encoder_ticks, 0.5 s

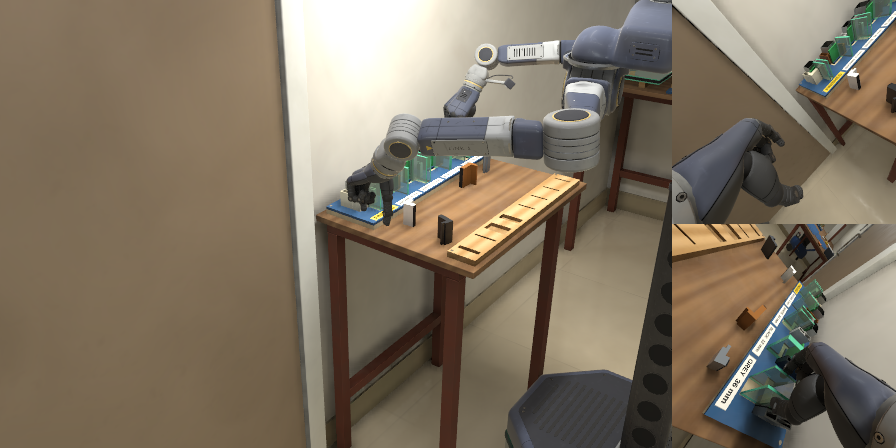R joints 32 74 -87 55 103 -64 -77, 606 -149 94, 17 -9 -98, 3 100 -9, 18, tips 15 24 124, 16 69 126, 6 45 63, -11 43 56, -22 42 50. L joints 103 89 -96 83 115 -55 -45, 390 539 180, 0 0 -100, -96 26 0, 43, tips 15 -7 125, 15 -86 125, 6 -43 74, -10 -40 66, -21 -39 59. Torso joints 643. Base. Camera -465 1627 880, 59 -66 -46, -76 -65 -3
2415,2888,1063,2676,3220,1322,1171,18,15,24,124,16,69,126,6,45,63,-11,43,56,-22,42,50,3218,3060,955,2989,3356,1425,1539,43,15,-7,125,15,-86,125,6,-43,74,-10,-40,66,-21,-39,59,643,0,0,2048

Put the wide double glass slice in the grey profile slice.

2428,2869,1084,2634,3277,1300,1094,3,19,45,119,18,48,119,6,45,63,-11,43,56,-22,41,51,3218,3060,955,2989,3356,1425,1539,43,15,-7,125,15,-87,126,6,-43,74,-10,-40,66,-21,-40,59,643,0,0,2048
